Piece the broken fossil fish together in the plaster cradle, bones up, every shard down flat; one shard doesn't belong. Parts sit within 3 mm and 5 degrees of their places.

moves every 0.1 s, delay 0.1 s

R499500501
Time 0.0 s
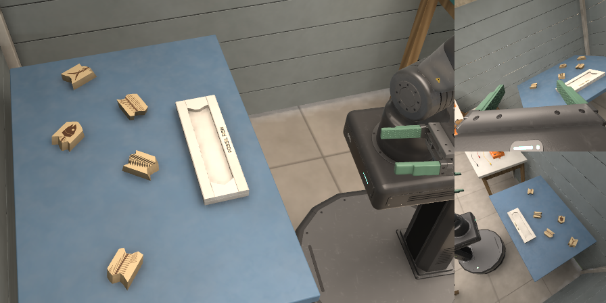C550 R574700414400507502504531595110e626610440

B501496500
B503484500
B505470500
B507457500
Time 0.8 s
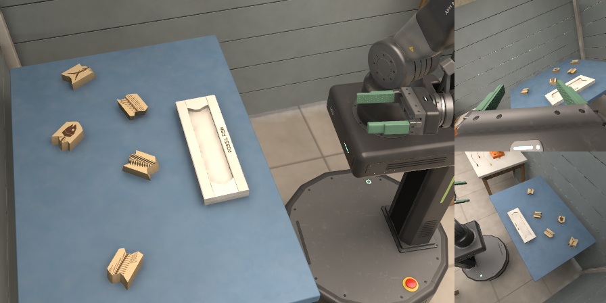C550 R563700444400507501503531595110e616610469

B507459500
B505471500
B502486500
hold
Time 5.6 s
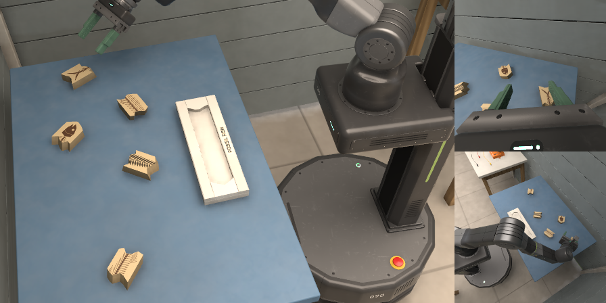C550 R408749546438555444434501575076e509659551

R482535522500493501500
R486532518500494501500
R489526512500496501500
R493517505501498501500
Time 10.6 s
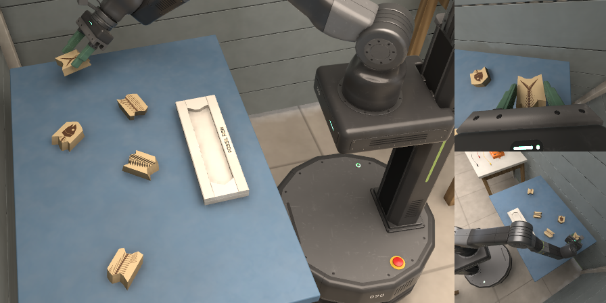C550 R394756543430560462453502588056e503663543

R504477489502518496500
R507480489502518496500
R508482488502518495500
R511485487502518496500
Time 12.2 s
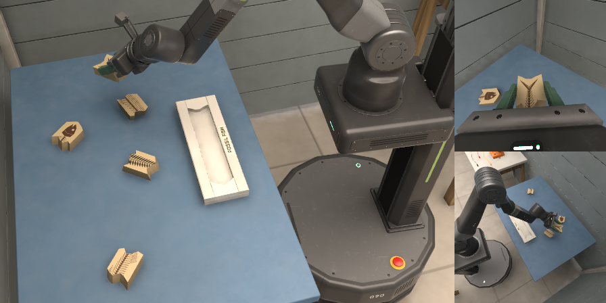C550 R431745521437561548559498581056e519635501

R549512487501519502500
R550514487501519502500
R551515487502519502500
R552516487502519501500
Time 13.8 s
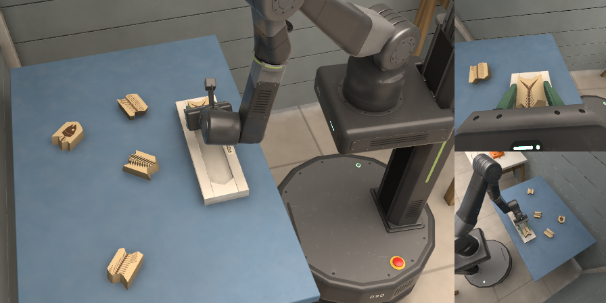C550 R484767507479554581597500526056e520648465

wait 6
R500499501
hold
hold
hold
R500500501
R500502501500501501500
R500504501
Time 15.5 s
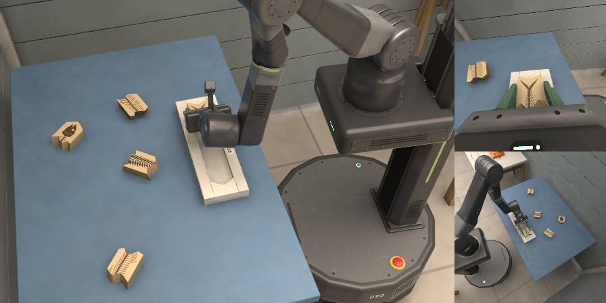C550 R484769507479554581597500525056e518650465

R500503502
R501503501
R501503501
hold
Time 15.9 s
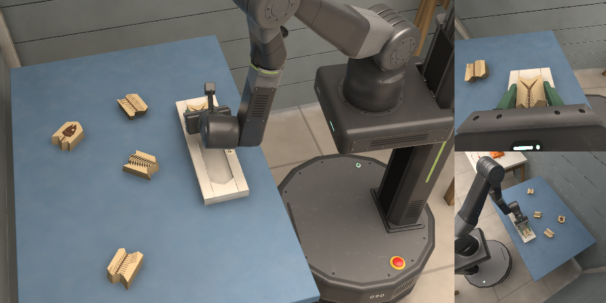C550 R484771507479554581597500525056e517651465

R501502501
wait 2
R501501502499500500521
R501500502
hold
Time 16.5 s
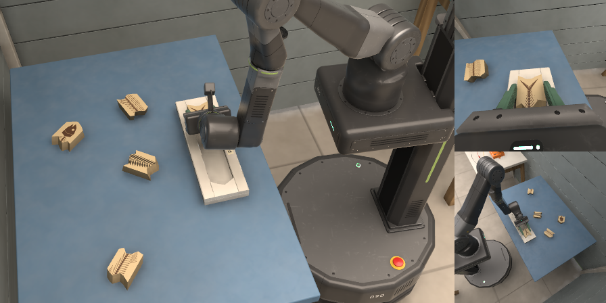C550 R484771507479554581597500525056e517651465

hold
hold
hold
hold
hold
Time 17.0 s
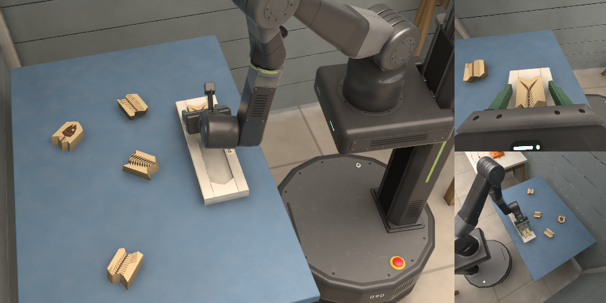C550 R484771508479555581597500525077e517651465

R500494500
R499489499500499500500
R496483495500495500500
R490478489500491500500
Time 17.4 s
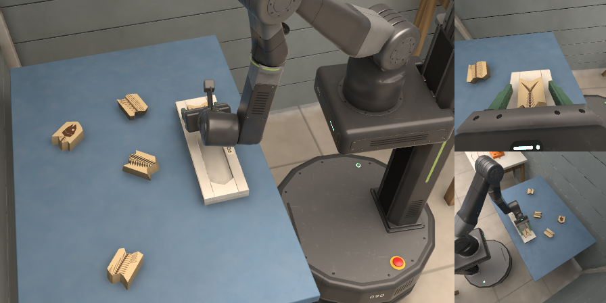C550 R483767506476555580596500528077e520647466

R485477483500487500500
R481478478499483499500
R478480474499481499500
R477482472499481499500
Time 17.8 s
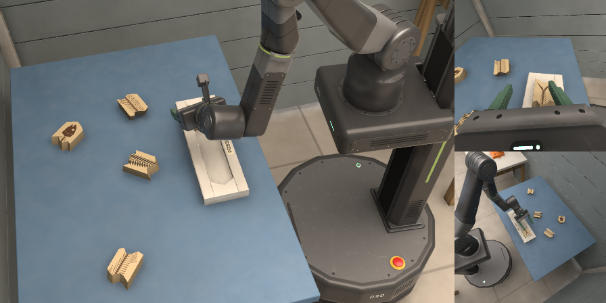C550 R474757497459556572586499550077e527640468

R477484471499482499500
R476484470499481499500
R475485468499481498500
R476486468499481498500
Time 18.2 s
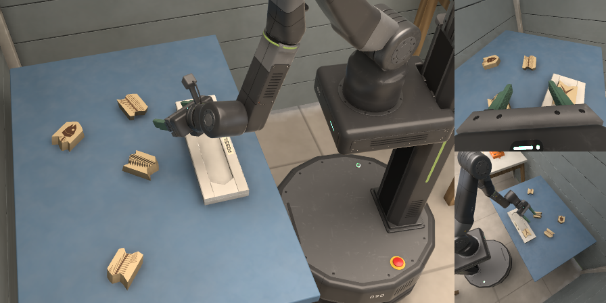C550 R463751483442558557569498572077e531635469

R477486468498481498500
R477486469498481498500
R478486469498481498500
R479487469499481497500
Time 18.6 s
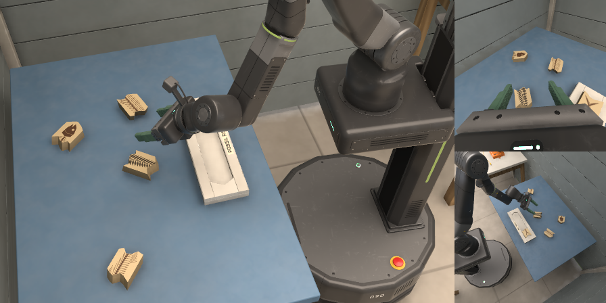C550 R453745469430561537545497589077e533632472

R481488470499481497500
R481489470499482496500
R481489471498482496500
R482489471498481496500
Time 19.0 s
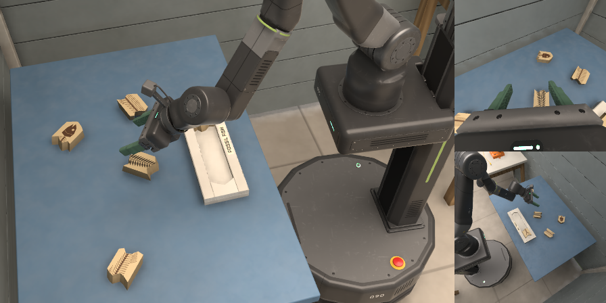C550 R444740455426566516519496598077e534630475

R484490472499481496500
R486492473499482496500
R488495475498482496500
R489497476498481496500
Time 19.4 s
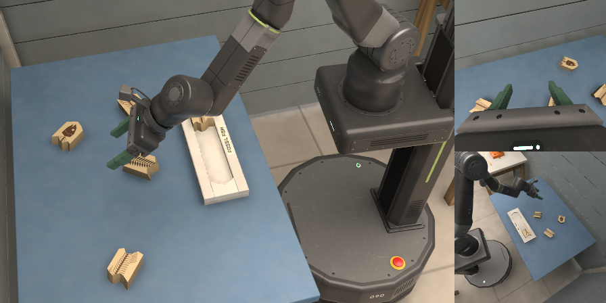C550 R437737443429571495490498599077e533630477

R491499477498481497500
R494501478498482498500
R497503481497483499500
R498504482497484499500e491507500
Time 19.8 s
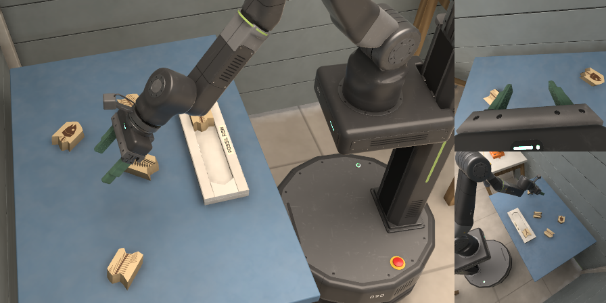C550 R434738433437573474463501593077e529632478

R500507482497484500500e493509492
R502510479496483502500
R505513478496482504500
R508516478496482505500
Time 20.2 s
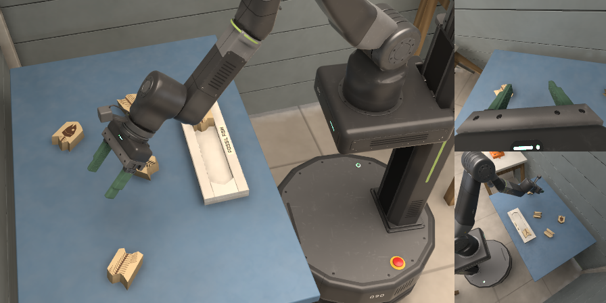C550 R435743424444569455440505580077e526637474

R513520477496482505500
R517525476496482505500
R519527475496482506500
R520529475496483506500
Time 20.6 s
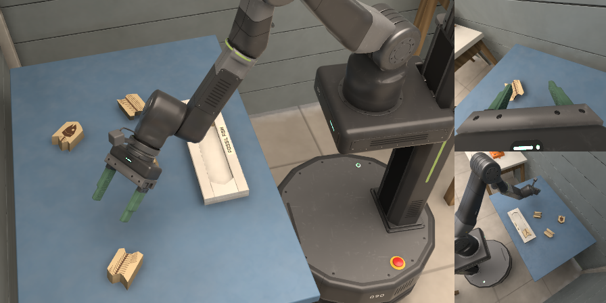C550 R441754413454562437421503561077e520645469

R518528477497485505500
R515525480497488504500
R511519484497492503500
R505513490498496502500
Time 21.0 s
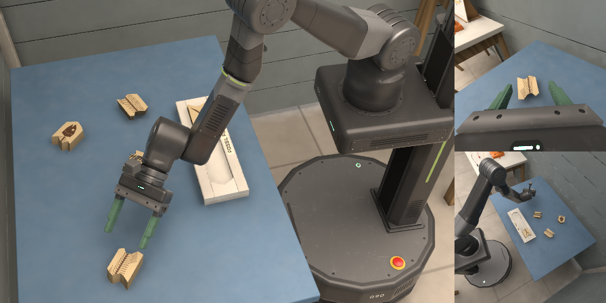C550 R447765403463556426411500545077e515655463

R501506495
R501501499500499500500
hold
hold
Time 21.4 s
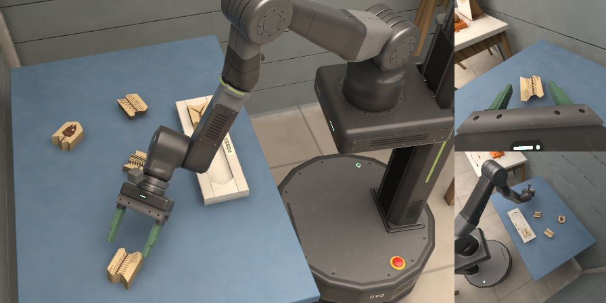C550 R447767402464556425410500543077e514657462

hold
R499501499
R498503496500499500500
R497506492500497500500
R495509490500497500500
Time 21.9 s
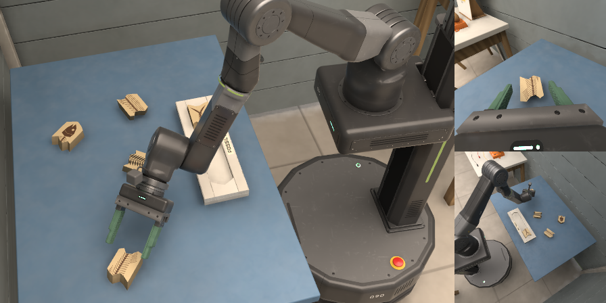C550 R447768400465556425409500542077e513660462

R495513490500497500500
R497513491500498500483
R498510495
R500506498
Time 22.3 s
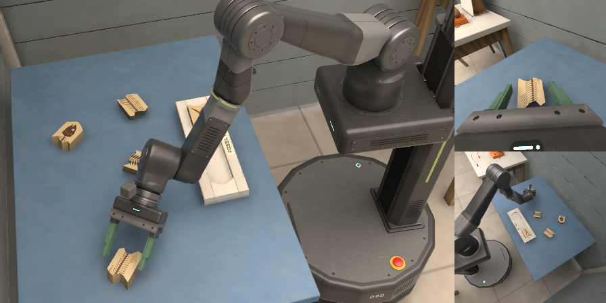C550 R445774396468556424408500539077e510666460

hold
hold
hold
R500499501500499500460
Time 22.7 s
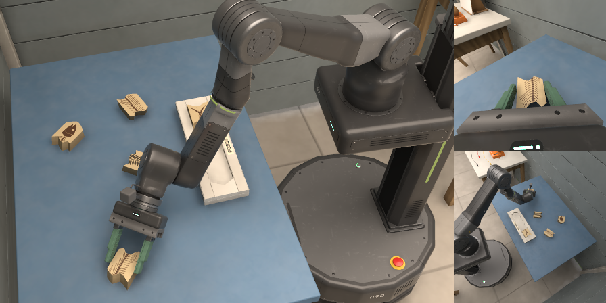C550 R444775395468556424408500539060e510667459

R500499501500499500460
R500499501500500500490
R501499501500500500490
R501499501500500500490
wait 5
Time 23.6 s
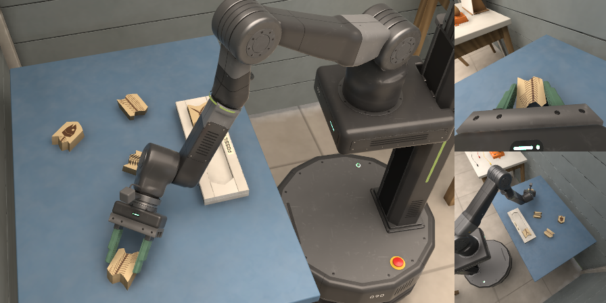C550 R444775395468556424408500538055e510667460

R501495501
R501489502
R502480505499499500500
R503474510499498500500
R507468520500496501500
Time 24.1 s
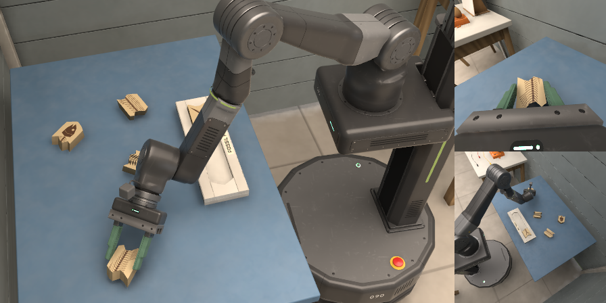C550 R445770397469556423407500537055e511661463

R512467529500494500500
R515472538500491500500
R516481544500490500500
R518490546499489500500
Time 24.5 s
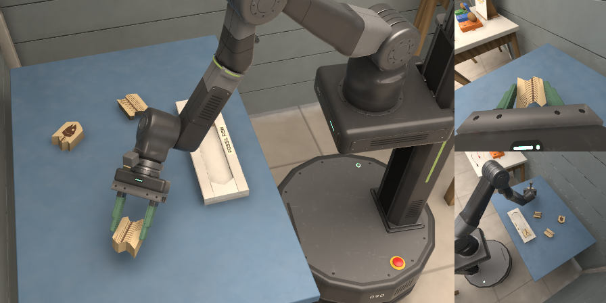C550 R450758410477556421404499528055e513649477

R519496547499489499500
R520498548500490499500
R521499548500490500500
R523499548500490500500
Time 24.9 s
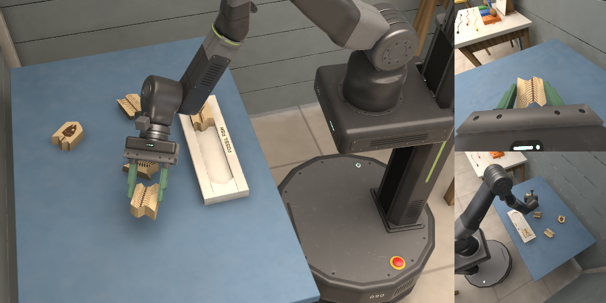C550 R458756431489556418401500513055e511646492

R523500548500490500500
R523500547500490500500
R523501546500490500500
R525501546500491499500
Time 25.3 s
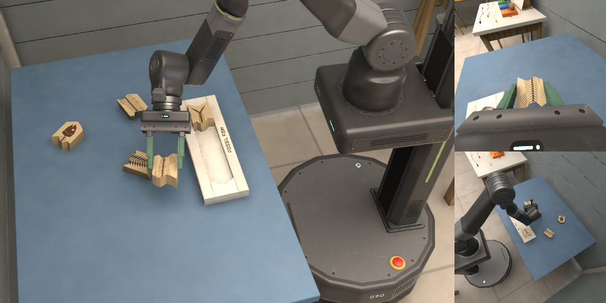C550 R468756451501556417400500498055e511643508

R526501546500491499500
R526502546500491500500
R526503545500491500500
R525507542500492500500
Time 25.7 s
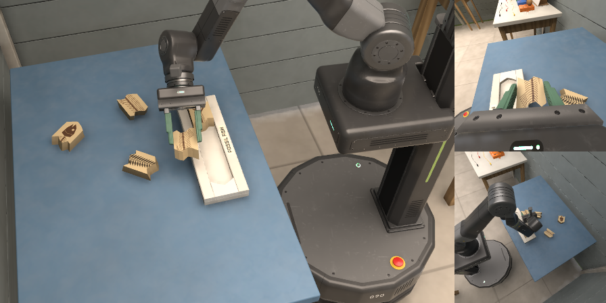C550 R479757472512556418401500485055e512642524

R523511538500493500500
R518514529500494500500
R512515519499496500500
R506513510500498500500
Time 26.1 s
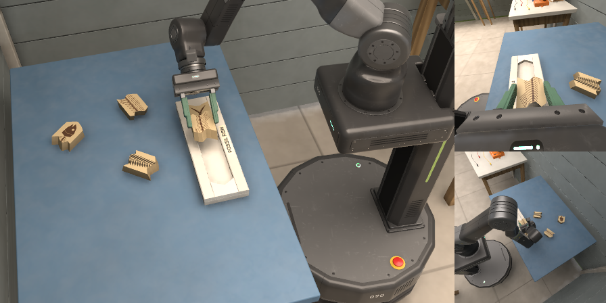C550 R488762486520556420403500476055e512646535

R503510504
R502507500
R501506499
hold
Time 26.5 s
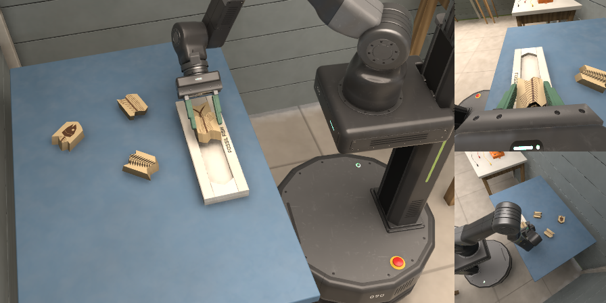C550 R489766488521556420403500475055e510649536

R501500500
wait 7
R501499499
hold
R501499499
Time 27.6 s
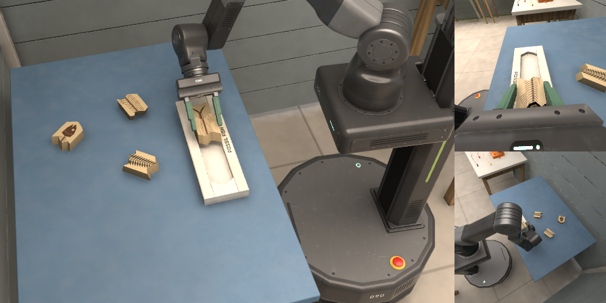C550 R489767488521556420403500475055e510649536

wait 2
R501500500
R500502500
R500503500500499500500
R500504500
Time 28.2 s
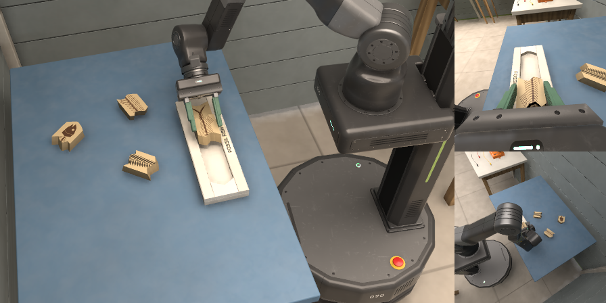C550 R489768488521556420403500475055e509650536

R501504500
R501504500
R501504500
R501504500
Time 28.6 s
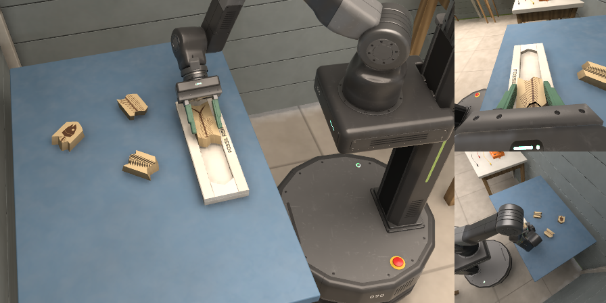C550 R489770488521556420403500474055e508652536

R501503500
R500502500
R500501500
hold
hold
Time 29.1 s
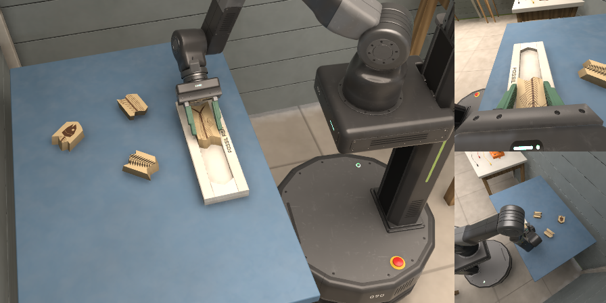C550 R489771488521556420403500474055e507653537

R501501500500500500521
R501500500
hold
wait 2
R501499499
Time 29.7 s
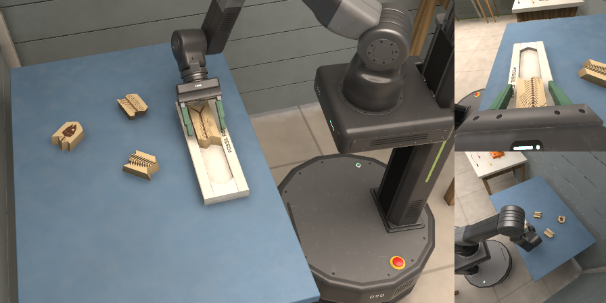C550 R489771488521556420403500474076e507653537

hold
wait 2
R501495500
R500490500500501500500
R495483500500502500500
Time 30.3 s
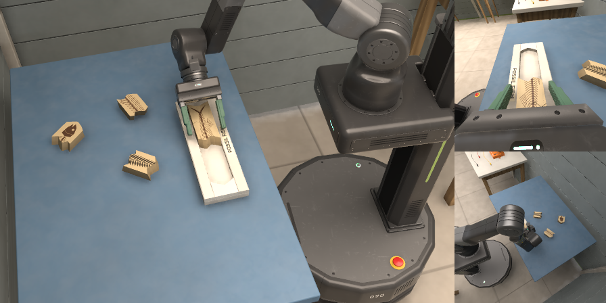C550 R488769488521556420403500475076e508651536

R487478501500503500500
R475477502500506500500
R463480503500509500500
R455488504500511501500
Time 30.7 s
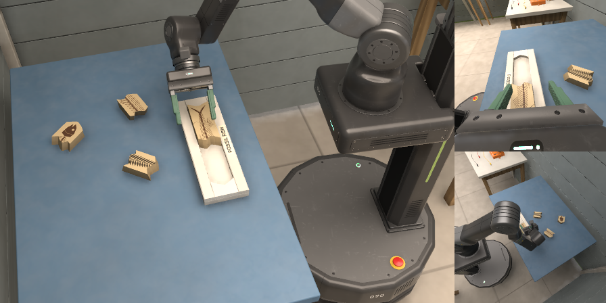C550 R478760489514556418401501484076e511647535

R451496505500512501500
R449499506499513500500
R449500506499513500500
R449501505500513501500
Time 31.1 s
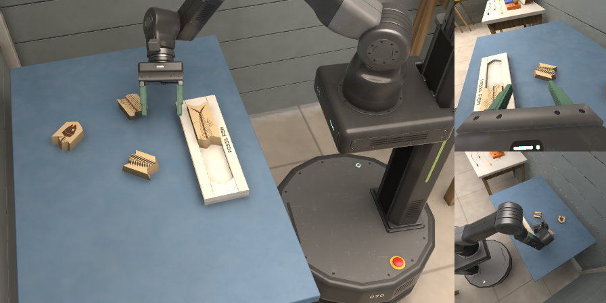C550 R455759492499556417400501502076e507652535

R450502505501513501500
R450502506500513500500
R449502507500513500500
R449502506500513501500
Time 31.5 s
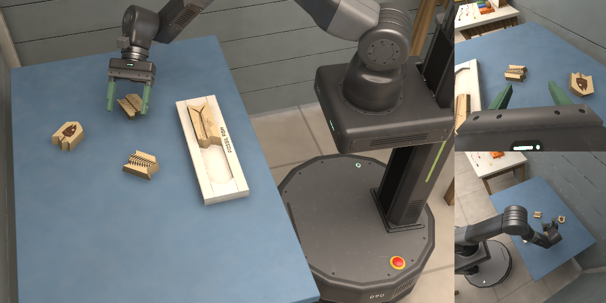C550 R432760495483556419402501521076e502660534

R449503505500513501500
R451505505500513501500
R454507505500513501500
R463510504500510501500
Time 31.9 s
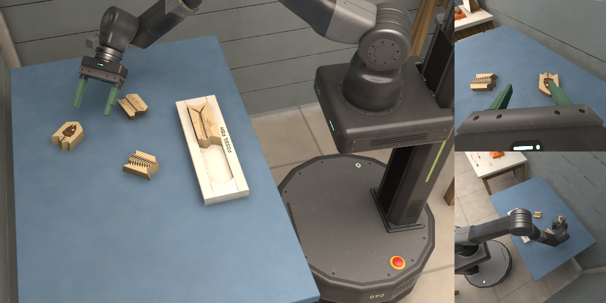C550 R410762498468555423408500539076e497670533

R473512501500507500500
R484511498501505500500
R492508496
hold
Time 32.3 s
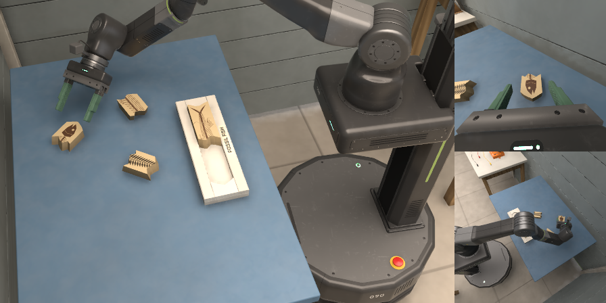C550 R402767497463556426411500545076e494677531

hold
R501499500
hold
hold
R500501497
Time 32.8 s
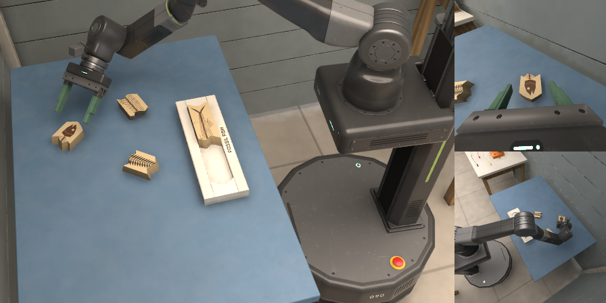C550 R402767497462556426411500545076e494677531

R499503495500501500500
R497506491500503500500
R495510487500503500500
R495513486500503500500
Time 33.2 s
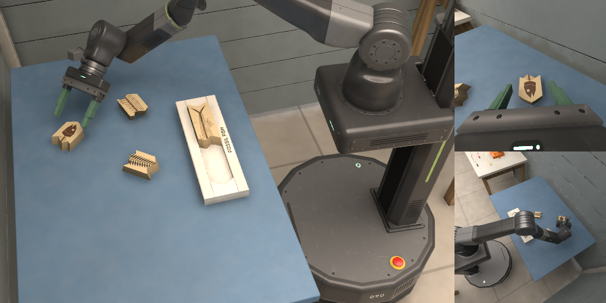C550 R400770494460556427412500548076e492679529

R496514489500502500483
R498510493500501501500
R499507496
hold
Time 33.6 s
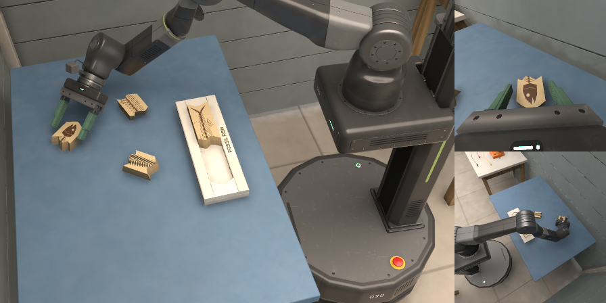C550 R398775491459556428413500550062e491683526

hold
R501499500500500500460
R501499500500500500460
R501499500500501500490
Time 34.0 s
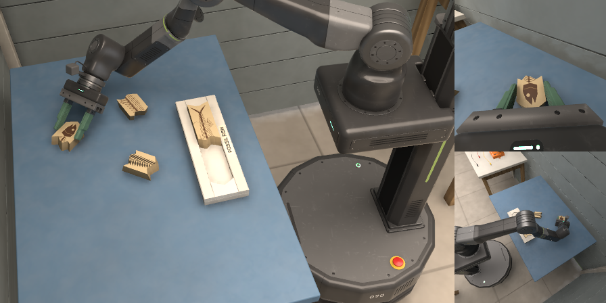C550 R398776490459556428413500550056e491683526

R501499500500501500490
R501499500500500500490
hold
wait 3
R501495499
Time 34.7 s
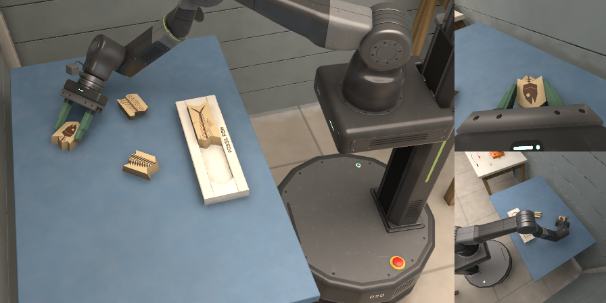C550 R398776491458556428414500550056e491683526

R501489499
R500479496500503500500
R499471493501508499500
R498465490501512498500
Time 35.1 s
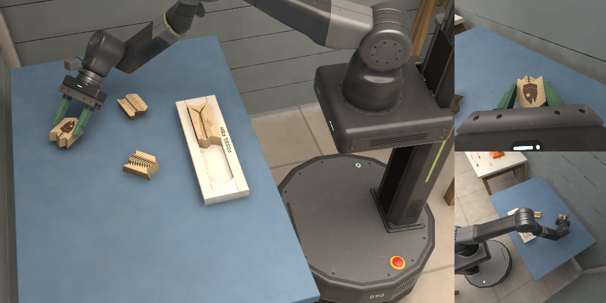C550 R398768489455556431417500555056e493675524

R499465488502515497500
R500468487502517496500
R501471487502518497500
R502475488502518497500
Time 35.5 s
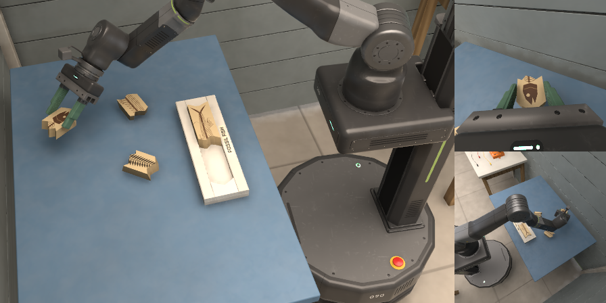C550 R397754484442561446433502574056e500659514

R503478487502518496500
R504482487503518496500
R506484488503518497500
R509487488502518497500
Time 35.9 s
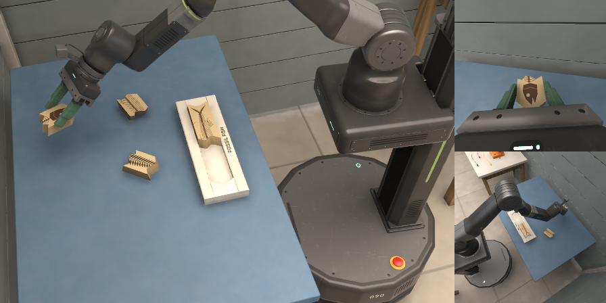C550 R399746479433566466456503590056e507649504

R512488488502518497500
R514490488502518498500
R517492489502518499500
R519494490502518500500
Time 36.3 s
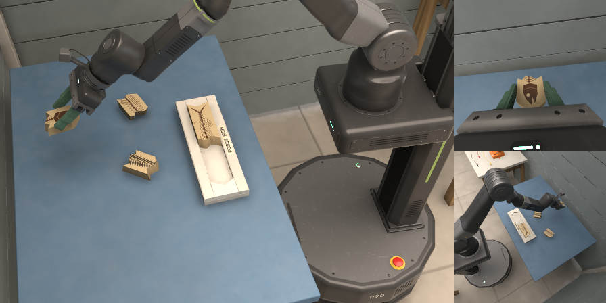C550 R404742473429569487483501599056e513642494

R522495491502518501500
R525498492502518501500
R528501492502518501500
R530502492501518502500
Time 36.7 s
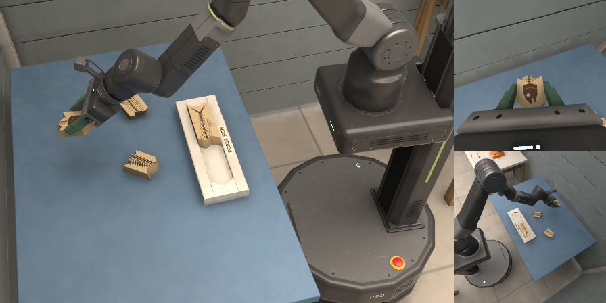C550 R414741470427568509511498599056e519638485

R532503493501518503500
R535505494501518503500
R537506495501518503500
R538507496501518503500
